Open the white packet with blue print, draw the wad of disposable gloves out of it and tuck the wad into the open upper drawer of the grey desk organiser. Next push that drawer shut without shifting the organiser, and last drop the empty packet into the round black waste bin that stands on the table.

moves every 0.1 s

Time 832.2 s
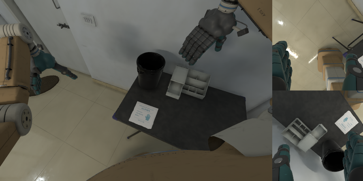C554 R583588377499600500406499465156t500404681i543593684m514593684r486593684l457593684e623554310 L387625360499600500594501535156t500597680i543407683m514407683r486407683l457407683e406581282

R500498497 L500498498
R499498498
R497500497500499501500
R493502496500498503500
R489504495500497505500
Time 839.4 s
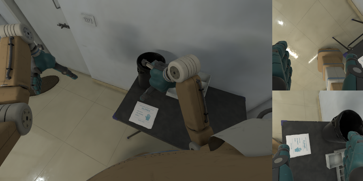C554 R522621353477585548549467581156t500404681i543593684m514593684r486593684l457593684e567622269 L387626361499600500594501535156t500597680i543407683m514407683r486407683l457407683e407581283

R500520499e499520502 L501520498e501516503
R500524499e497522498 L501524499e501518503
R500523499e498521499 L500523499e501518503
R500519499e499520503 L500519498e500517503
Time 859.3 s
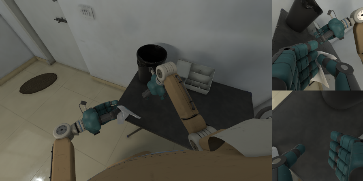C554 R530661361493598517591499542069t500451680i543546684m514546684r486546684l457546684e567620278 L472650327583518553547427450000t500511680i543490684m514490684r486490684l457490683e447623216

L500497500490498493500
L499497500490498493500
L499498499490498493500
L499497499490498494500
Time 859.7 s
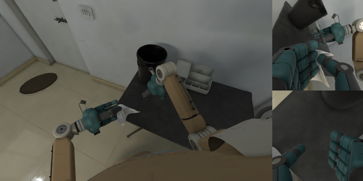C554 R530661361493598517591499542069t500451680i543546684m514546684r486546684l457546684e567620278 L472650328583517553540416464000t500511680i543490684m514490684r486490684l457490683e446623217

L500497499490498494500
L500497500490498493500
L500498500490498493500
L499497500490498493500
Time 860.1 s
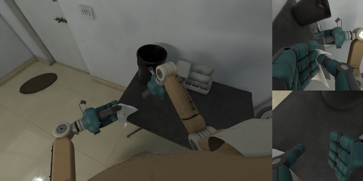C554 R530661361493598517591499542069t500451680i543546684m514546684r486546684l457546684e567620278 L472649328583517553533408479000t500511680i543490684m514490684r486490684l457490683e446623217

L499497499489498493500
L499497499489498493500
L500497500490498494500
L500497500490498494500
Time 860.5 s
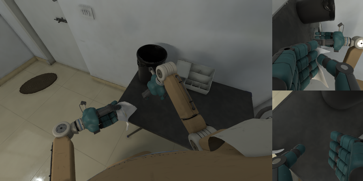C554 R530661361493598517591499542069t500451680i543546684m514546684r486546684l457546684e567620278 L472649328583518552523403496000t500511680i543490684m514490684r486490684l457490683e446623217

L500497500490498493500
L499498499491498493500
L499498499494498496500
hold
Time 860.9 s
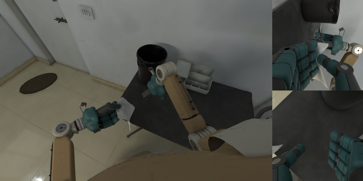C554 R530661361493598517591499542069t500451680i543546684m514546684r486546684l457546684e567620278 L472648329583517553515401508000t500511680i543490684m514490684r486490684l457490684e446623217

hold
hold
hold
hold
